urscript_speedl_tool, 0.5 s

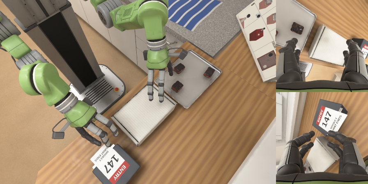R -126 519 78, 54 70 -48, -74 66 12, 33, tips 18 -26 147, 18 23 147, -18 23 147, -18 -34 147. L 67 525 270, 15 90 -41, -35 -34 -87, 126, tips 18 74 147, 18 -74 147, -18 -74 147, -18 74 147. Base. Camera 652, -4 91 42, 100 4 0

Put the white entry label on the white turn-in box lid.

speedl(in_tool([0.036, 0.119, 0.025, 0.02, 0.22, 0.74]), a=5) # right
rq_move(193) # right
set_thumb([0.000, 0.004, 0.000]) # right
set_index([0.000, 0.000, -0.001]) # right
set_middle([0.000, 0.000, -0.001]) # right
set_ring([0.000, 0.013, -0.001]) # right
speedl(in_tool([0.105, -0.026, 0.061, -0.12, -0.12, 0.84]), a=5) # left
rq_move(0) # left
set_thumb([0.000, 0.000, 0.000]) # left
set_index([0.000, 0.000, 0.000]) # left
set_middle([0.000, 0.000, 0.000]) # left
set_ring([0.000, 0.000, 0.000]) # left
set_base([0.000, 0.000, 0.000])
